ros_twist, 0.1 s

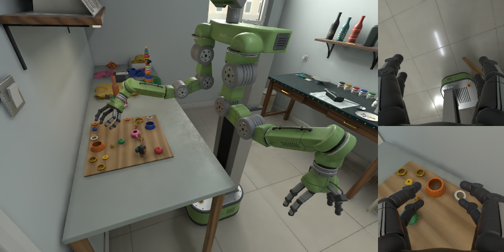R 683 -78 119, 66 48 -58, 59 -81 0, 66, tips 18 -41 146, 18 41 146, -18 41 147, -18 -42 146. L 29 660 124, -2 19 -98, 93 -36 -9, 126, tips 18 74 147, 18 -74 147, -18 -74 147, -18 74 147. Base. Camera 556 833 664, -31 -77 -56, -94 35 4

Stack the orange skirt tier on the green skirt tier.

right_twist: {linear: {x: 0.122, y: 0.146, z: -0.040}, angular: {x: 0.00, y: -0.05, z: 0.15}}
right_gripper: {position: 0.066}
right_thumb: {thumb_x: 0.000, thumb_y: 0.000, thumb_z: 0.000}
right_index: {index_x: 0.000, index_y: 0.000, index_z: 0.000}
right_middle: {middle_x: 0.000, middle_y: 0.000, middle_z: 0.000}
right_ring: {ring_x: 0.000, ring_y: 0.000, ring_z: 0.000}
left_twist: {linear: {x: 0.000, y: 0.000, z: 0.000}, angular: {x: 0.00, y: 0.00, z: 0.00}}
left_gripper: {position: 0.126}
left_thumb: {thumb_x: 0.000, thumb_y: 0.000, thumb_z: 0.000}
left_index: {index_x: 0.000, index_y: 0.000, index_z: 0.000}
left_middle: {middle_x: 0.000, middle_y: 0.000, middle_z: 0.000}
left_ring: {ring_x: 0.000, ring_y: 0.000, ring_z: 0.000}
cmd_vel: {linear: {x: 0.000, y: 0.000}, angular: {z: 0.00}}
